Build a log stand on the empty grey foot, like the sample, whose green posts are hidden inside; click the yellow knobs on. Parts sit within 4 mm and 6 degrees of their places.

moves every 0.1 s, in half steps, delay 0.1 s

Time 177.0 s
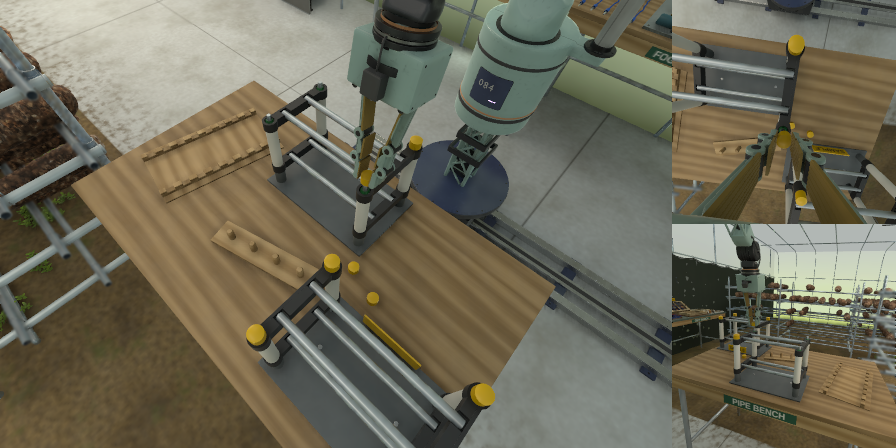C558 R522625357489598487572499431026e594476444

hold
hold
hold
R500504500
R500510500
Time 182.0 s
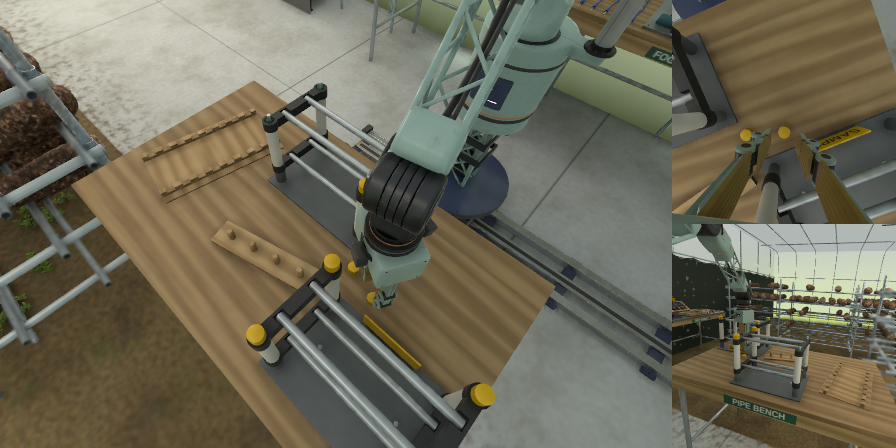C558 R528675318500600501527501404048e582528401

R500510500
hold
hold
hold
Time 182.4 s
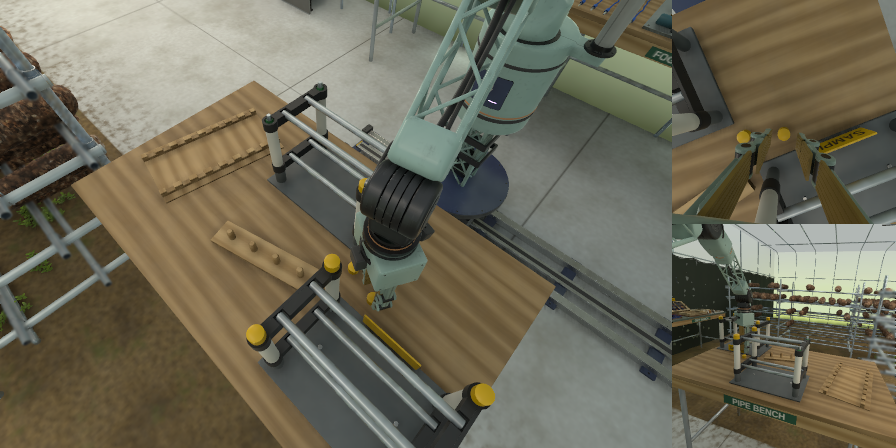C558 R528678318500600500527500404048e581529401

R500518500
R500534500
R500548500
R500546500
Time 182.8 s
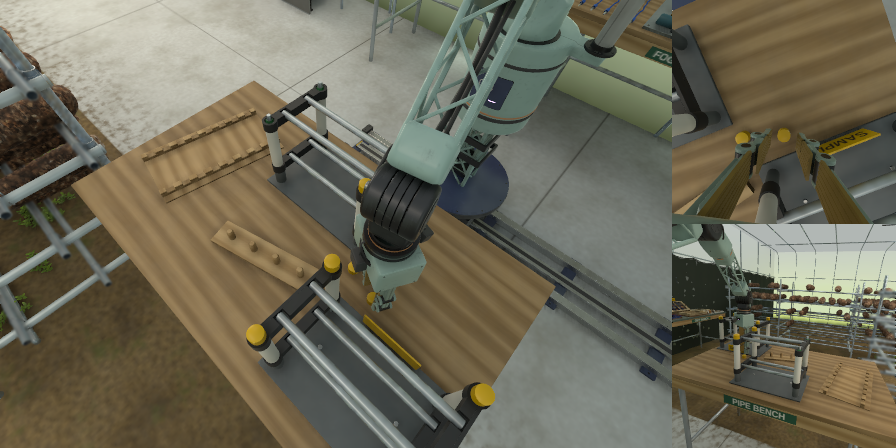C558 R528681318500600500527500404048e581531400

R500534500
R500522500
hold
hold
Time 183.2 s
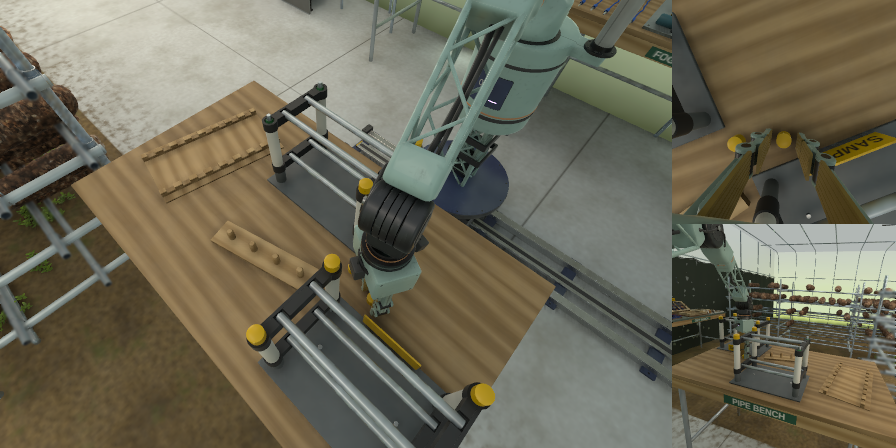C558 R528689318501600500527500404048e580536398

R500500500
R500500500499500502460
R500500500499500502460
R500500500500500500460
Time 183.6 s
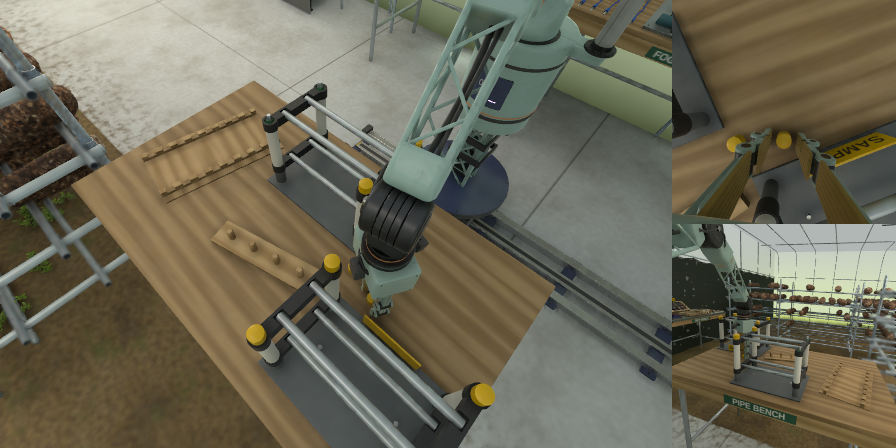C558 R528689318500600500527500404048e580535398

R500500500500500500460
R500502500500500500472
hold
hold
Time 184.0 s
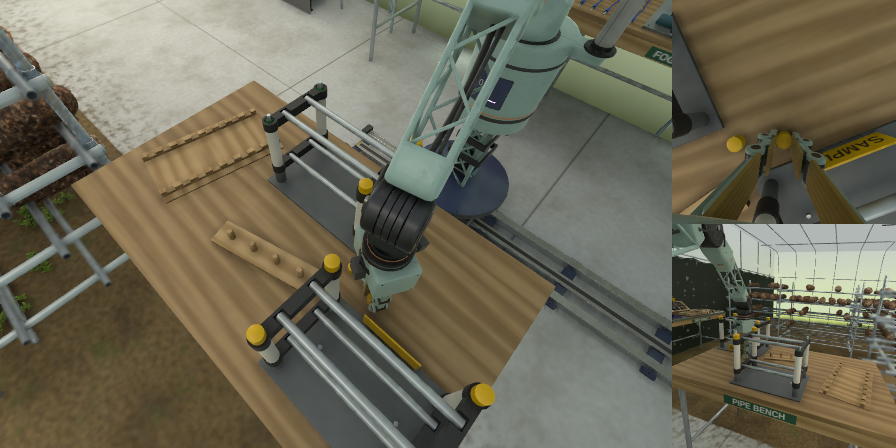C558 R528689318500600500527500404026e580535398

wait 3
R500484500
R500462500
R497426503
R493402508
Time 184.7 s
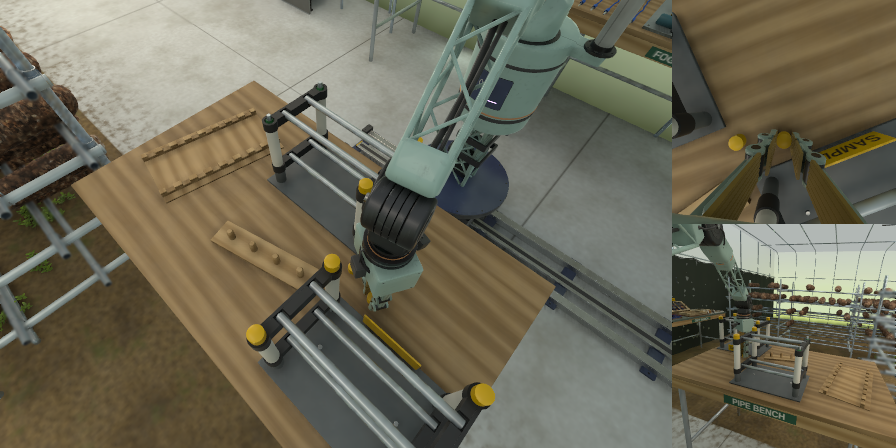C558 R528686318500600500527500404026e580533399

R486384521
R477380534
R464390553
R454402568
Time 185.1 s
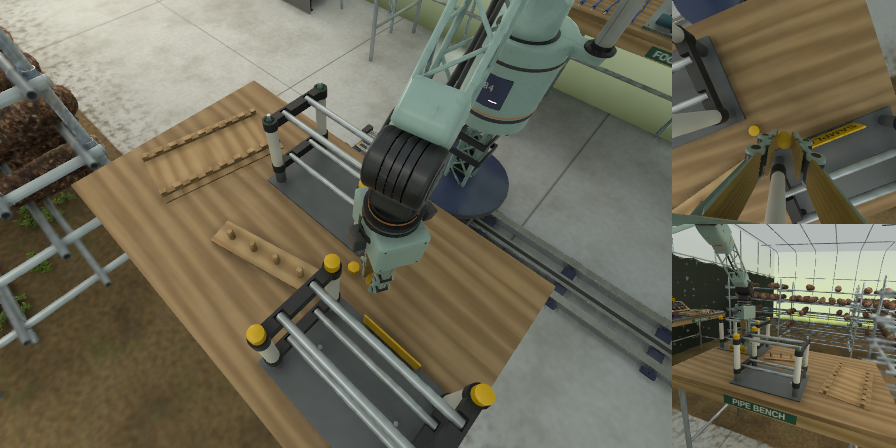C558 R525664322499600499527499404026e583519407

R442424583
R436442596
R431456603
R430458606
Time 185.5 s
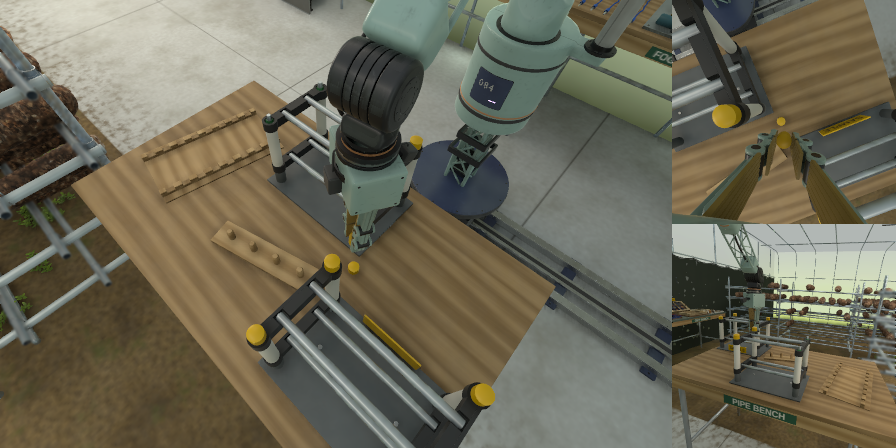C558 R515647338499600499527499404026e579505420

R428460606
R429460604
R429462604
R429462604
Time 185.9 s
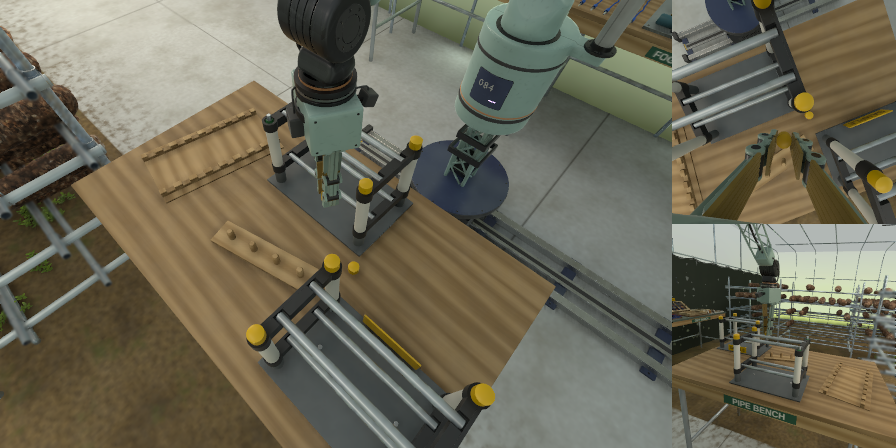C558 R500639359500600498527498404026e573497434

R428464606
R430466606
R430464606
R428468606
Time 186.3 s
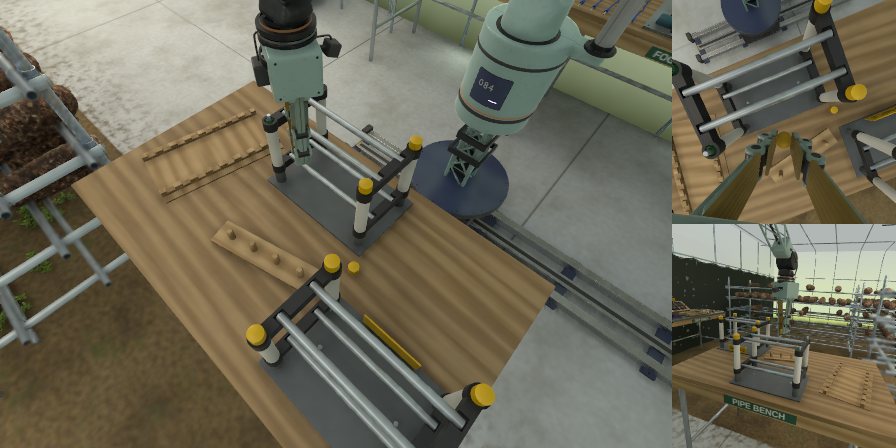C558 R486631381500600499527499404026e567491448

R432472601
R437480592
R451492570
R466500547
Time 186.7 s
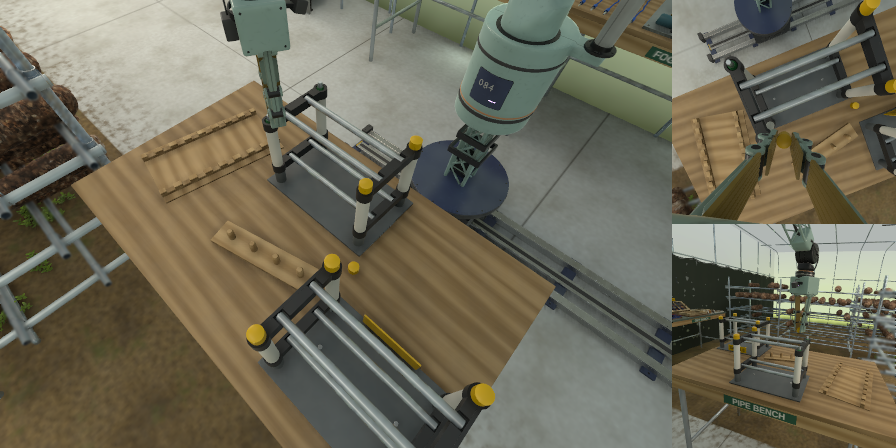C558 R472625402500600499527499404026e561489460

R482506526
R491508512
hold
hold
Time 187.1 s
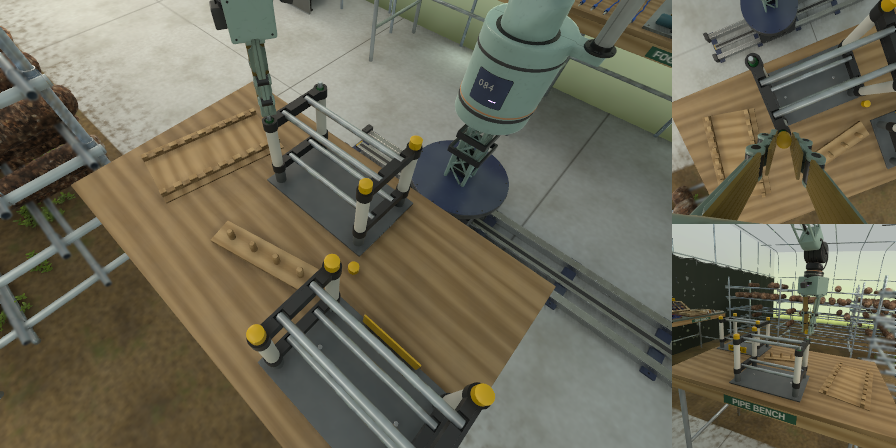C558 R467626409500600500527500404026e559489463

R500500500
hold
R500502500
R500506500
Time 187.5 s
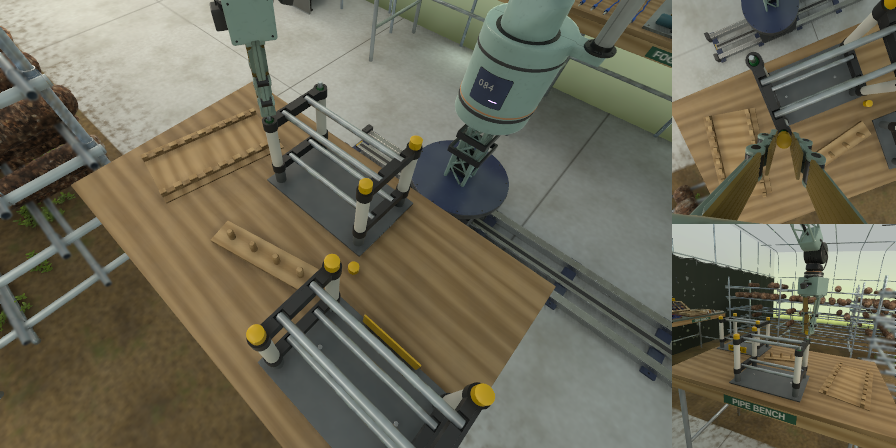C558 R467626409500600500527500404026e559489463

R500510500
R500512500
R501512498
R500512500
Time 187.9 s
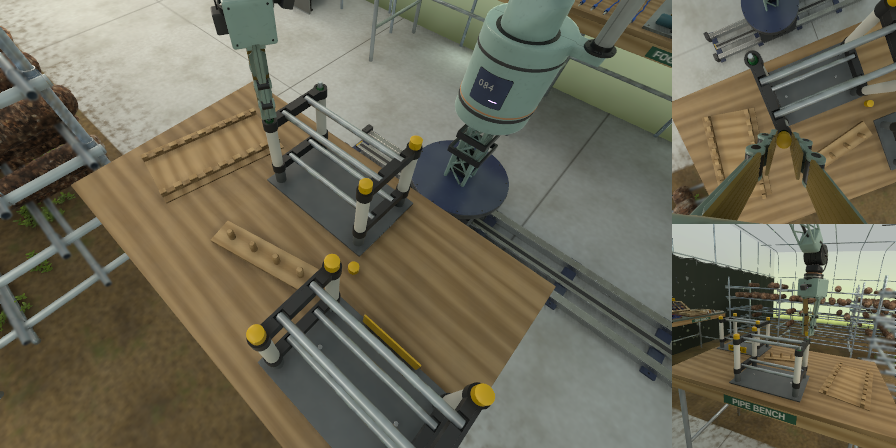C558 R467628409500600500527500404026e558490463

R502512501
R502510501
R500510500
R498512499
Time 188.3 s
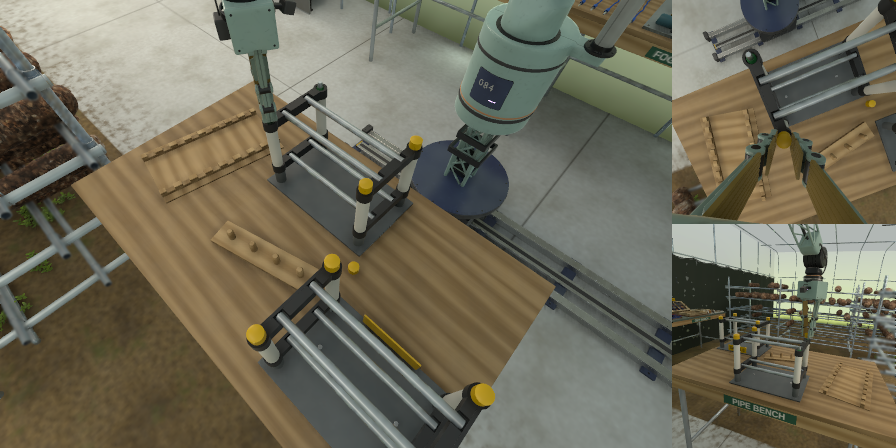C558 R468630409500600500527500404026e558491462

R500512500
R500512500
R500514500
R500518500
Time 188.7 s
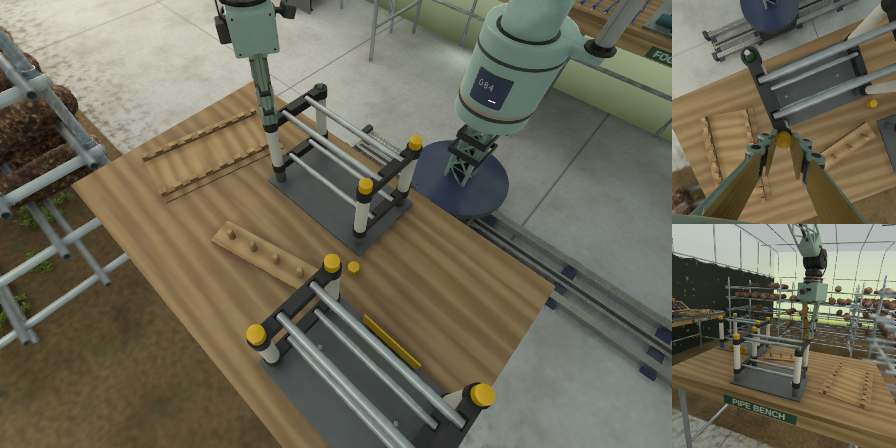C558 R467632409500600500527500404026e557492462

R500500500
hold
hold
hold
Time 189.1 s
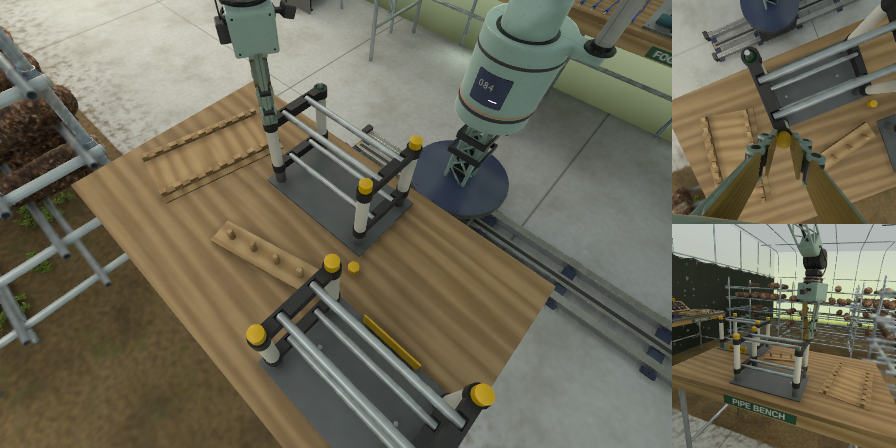C558 R467632409500600500527500404026e557492462

hold
hold
R500500500500500500522
hold
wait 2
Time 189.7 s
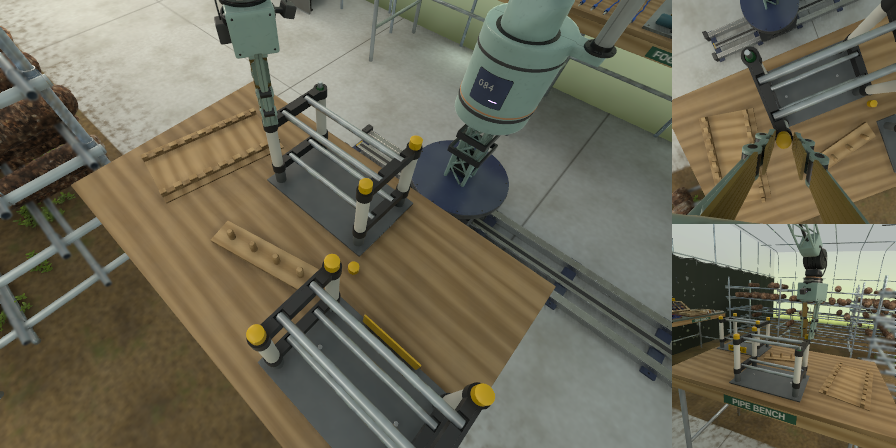C558 R467632409500600500527500404041e557492462

hold
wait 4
R499484496
R502466488499504502500
R508448467498512506500
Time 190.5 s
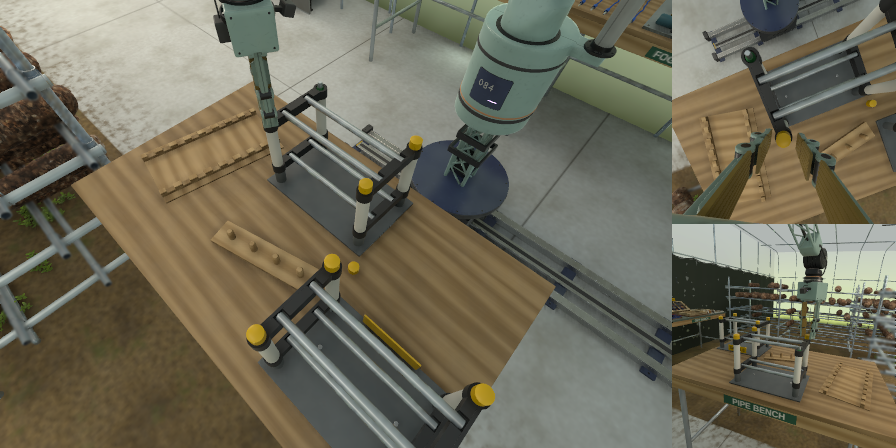C558 R467630408500600500527500404049e557491462

R516444444499522508500
R524450415500534513500
R533460397498544516500
R543470388500548519500
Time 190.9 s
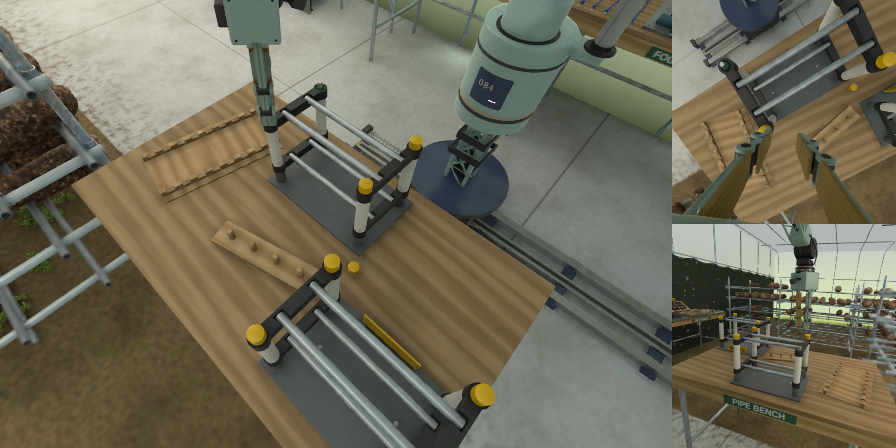C558 R471620395493600500509500400049e564487459

R546478389501548522500
R551490393503546520500
R557496400503546520500
R563504402506548519500
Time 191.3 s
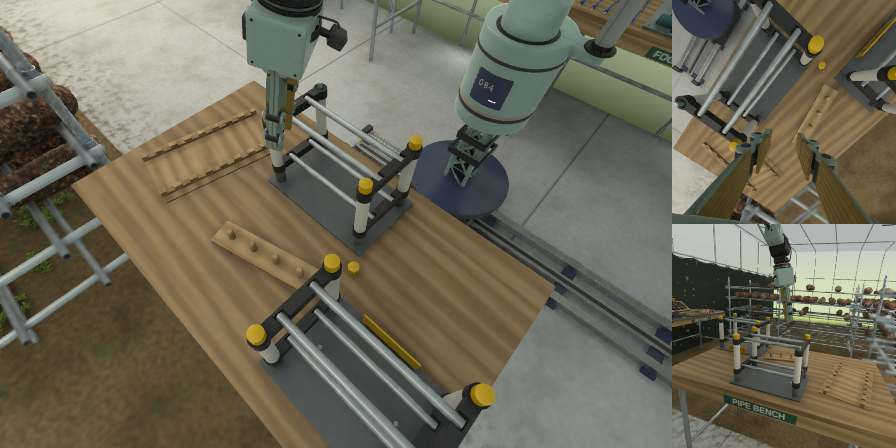C558 R481616373480598506475501403048e575487445

R571514404506550519500
R578530407508550518500
R582546415510548519500
R582564421512546515500
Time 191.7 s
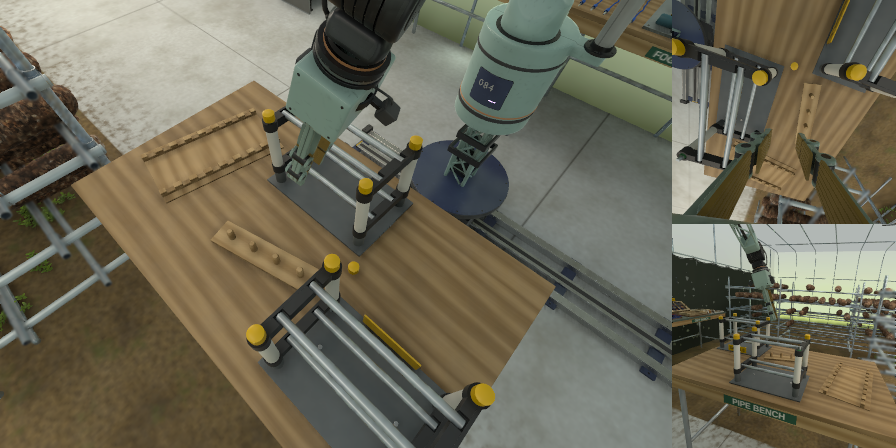C558 R495619354472594520442500418049e584494427

R579582433512542513500
R570598447511536510500
R560610458510528508500
R548620468507522505500
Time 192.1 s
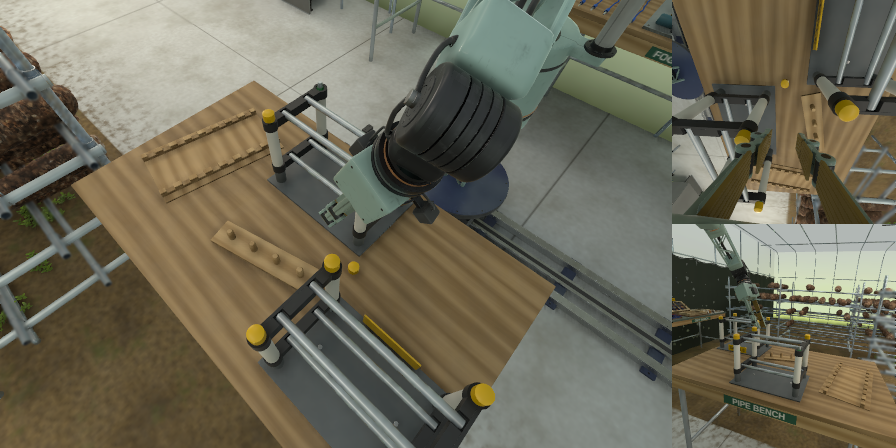C558 R511636340471589536422500438048e590513406

R538626478505518504500
R529624485503512503500
R517620489500506500500
R511604493498504499500
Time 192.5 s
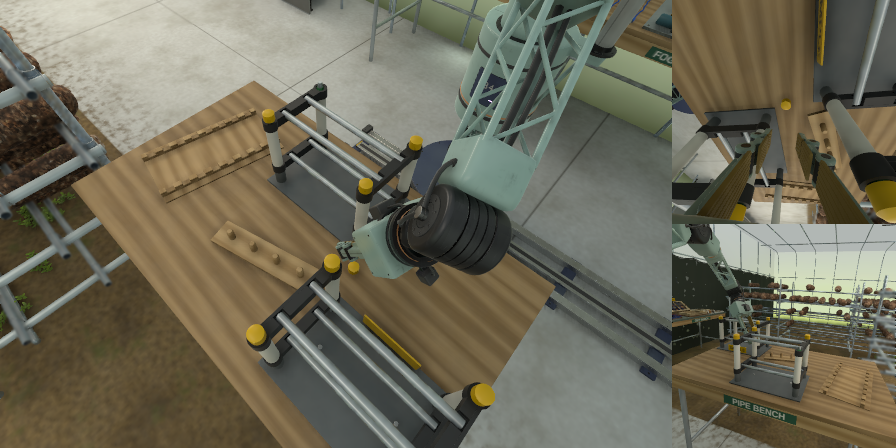C558 R518661336473586543415500447049e590533393

R505578498498502499500
R503550499
R500528500
R500514500
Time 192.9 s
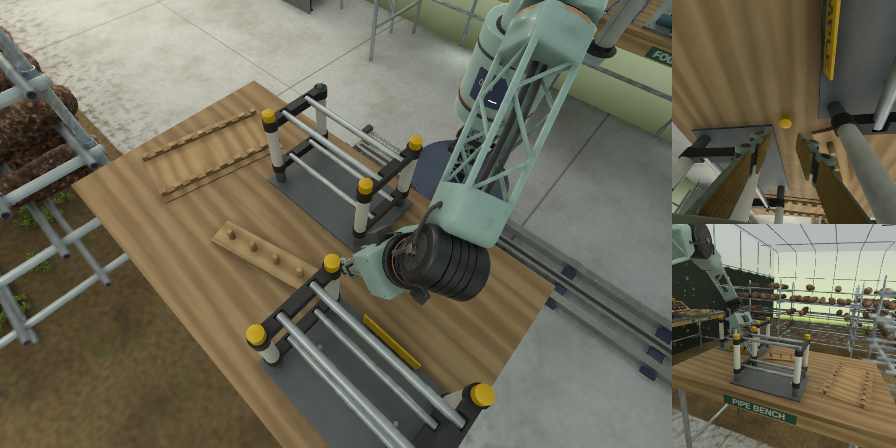C558 R519676335474586544414500449049e589544389

hold
hold
hold
R500518500
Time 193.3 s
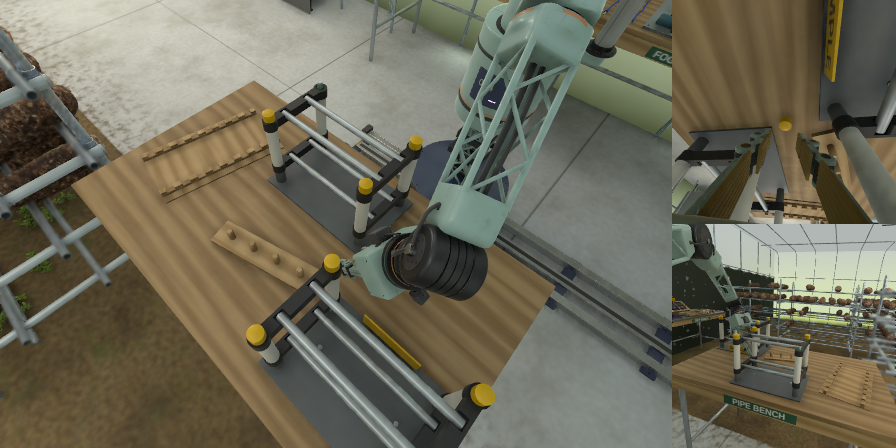C558 R519677335474587543414500449048e589544389

R500536500
R500550500
R500546500
R500532500
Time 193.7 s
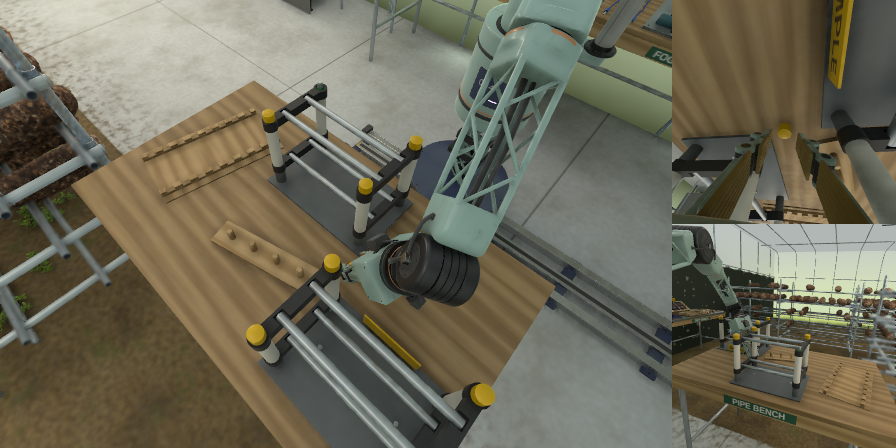C558 R519684335474587543414500449049e588548388

R500520500
R500508500
hold
hold
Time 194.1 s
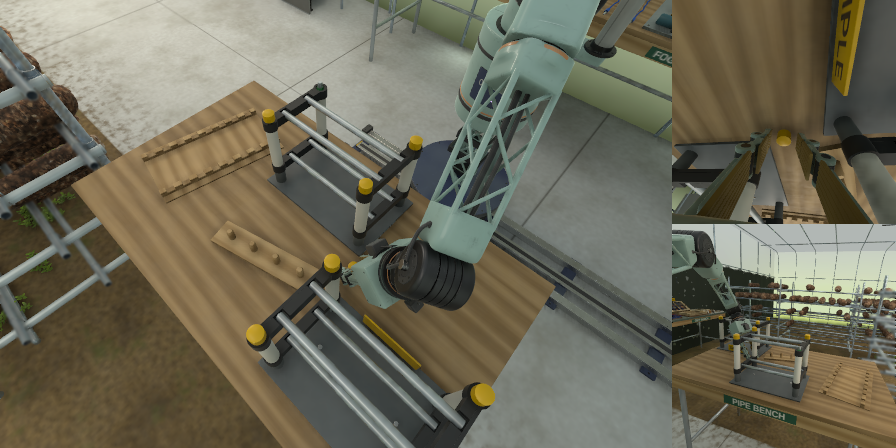C558 R519688335474586543414500448049e588551387

R500498500500500500460
R500500500500500500460
R500500500500500500460
hold
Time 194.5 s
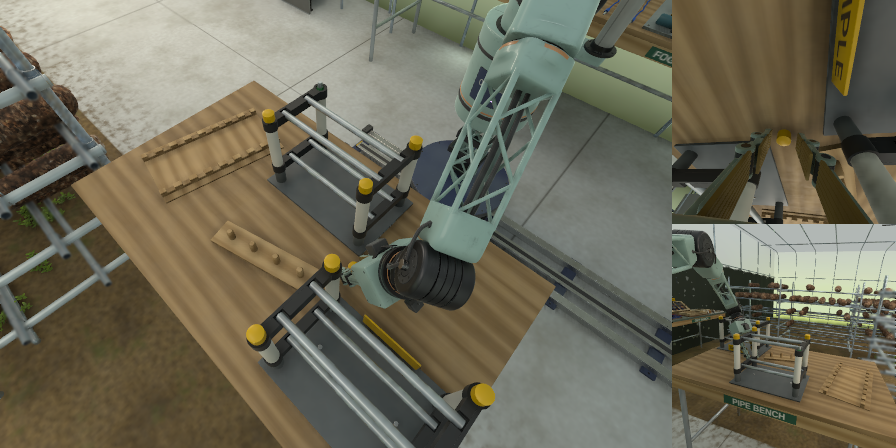C558 R519688335474587543414500448044e588551387

R500500500500500500462
hold
hold
hold
R500480500
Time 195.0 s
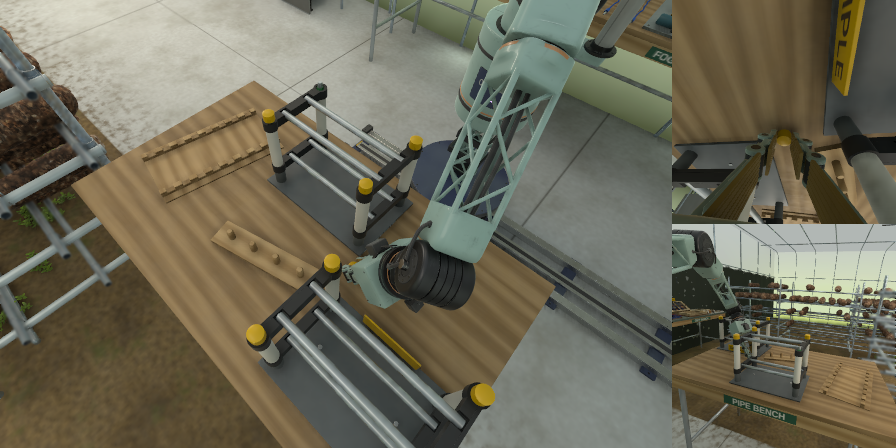C558 R519688335474587543414500448026e588551387

R500456500
R500420500
R499396502
R500374506
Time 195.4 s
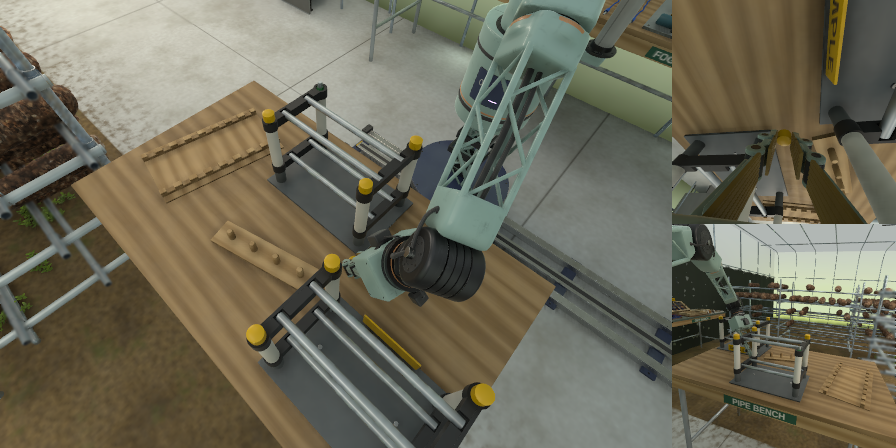C558 R519677335473587542415499448026e589545388

R499366508
R497362514
R496362518
R494364528
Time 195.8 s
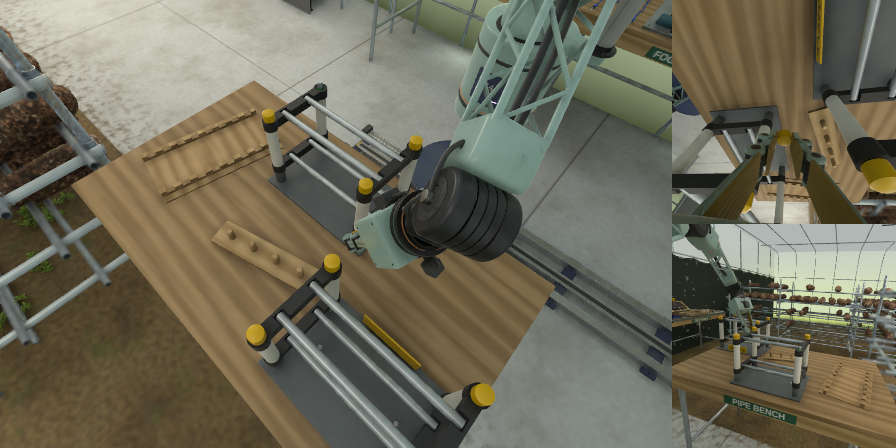C558 R519650337474587542415499448026e591528395

R492368535
R487380553
R482400572
R479440594
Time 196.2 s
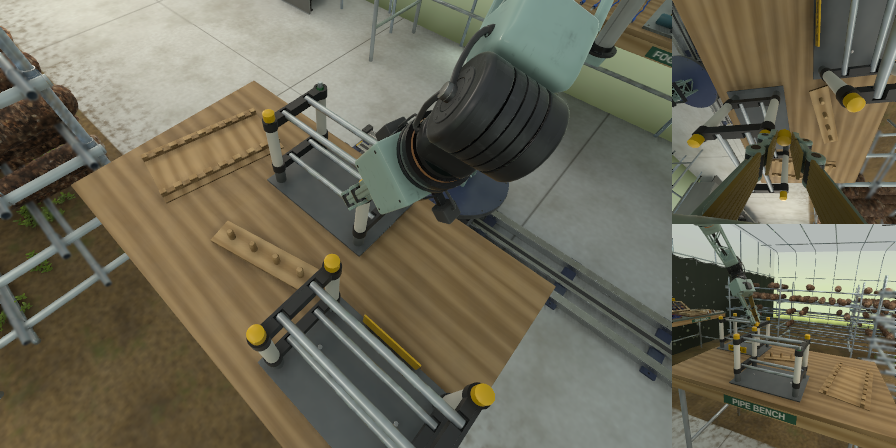C558 R517624346474587542415499448026e594511405

R478474609
R473500622
R472504630
R472508637
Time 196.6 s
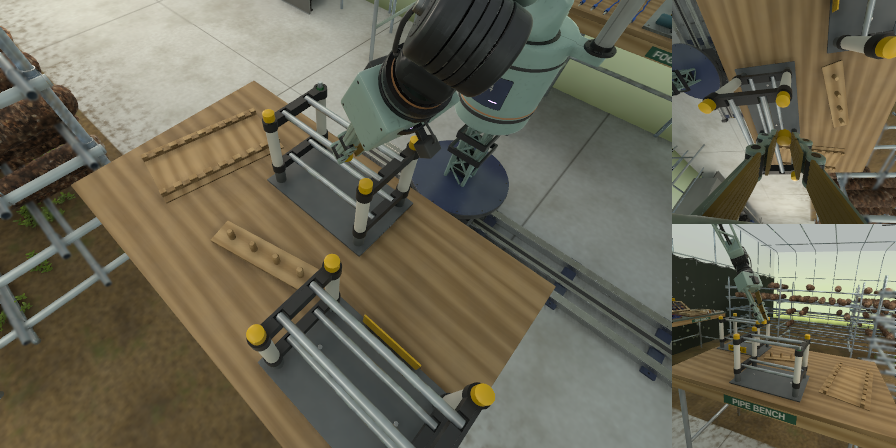C558 R512619369473587542415499448026e593495420

R472508637
R472510637
R470508636
R472510637
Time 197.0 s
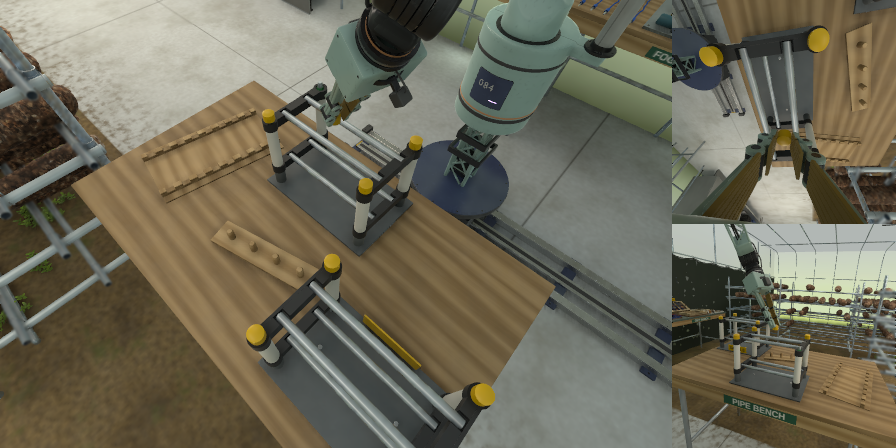C558 R507621397474587542415499448026e591483436

R471510634
R472512630
R474512620
R481510595
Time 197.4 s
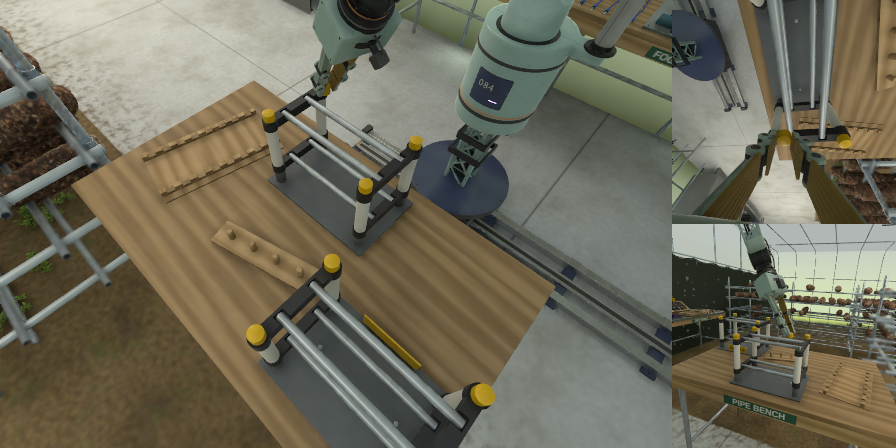C558 R501623424474587542415499448026e588475450

R486508567
R492508540
R495508519
R497504508
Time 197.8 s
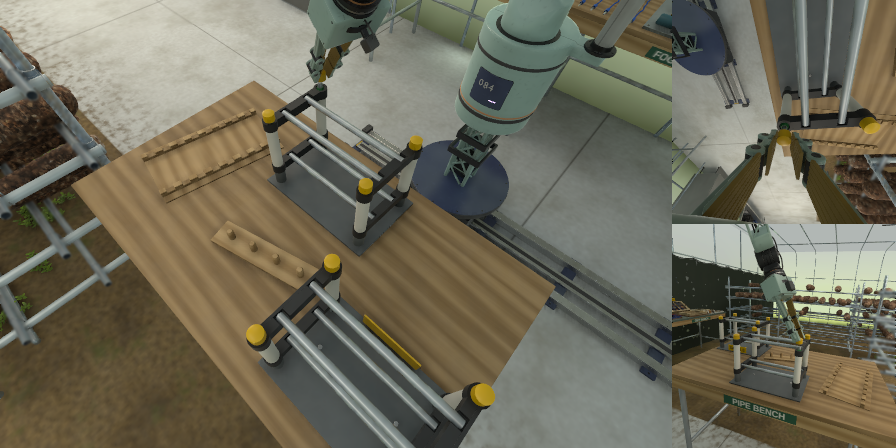C558 R499625436474587542414500448026e586472458

hold
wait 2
R500504500
R501508498
R499512497
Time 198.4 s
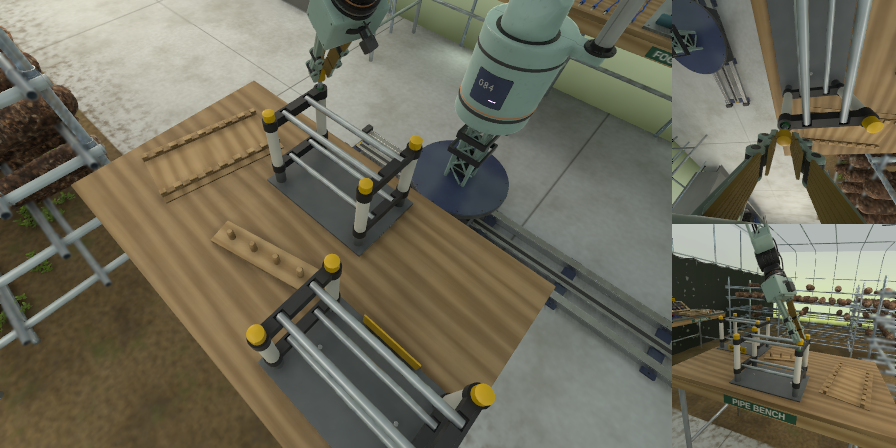C558 R499625437474587543414500448026e586472458

R500512500
R500512500
R500510500
R500510500
